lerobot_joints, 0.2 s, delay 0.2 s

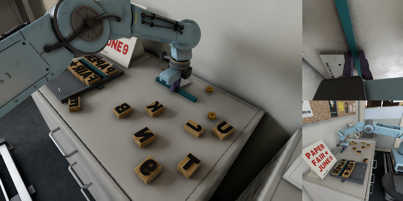R joints -13 71 -27 46 5 80 57, 760 47 15, -1 0 -100, -100 -4 1, 14. Torso joints 410. Base. Camera 305 -266 434, 53 52 -67, 71 -70 2
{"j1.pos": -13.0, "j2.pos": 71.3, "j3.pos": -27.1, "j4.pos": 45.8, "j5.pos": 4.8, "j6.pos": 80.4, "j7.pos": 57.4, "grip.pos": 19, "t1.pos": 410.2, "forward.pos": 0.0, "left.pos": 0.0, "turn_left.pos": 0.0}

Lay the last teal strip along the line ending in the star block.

{"j1.pos": -13.0, "j2.pos": 71.3, "j3.pos": -27.1, "j4.pos": 45.8, "j5.pos": 4.8, "j6.pos": 80.4, "j7.pos": 57.4, "grip.pos": 10, "t1.pos": 410.2, "forward.pos": 0.0, "left.pos": 0.2, "turn_left.pos": 0.0}
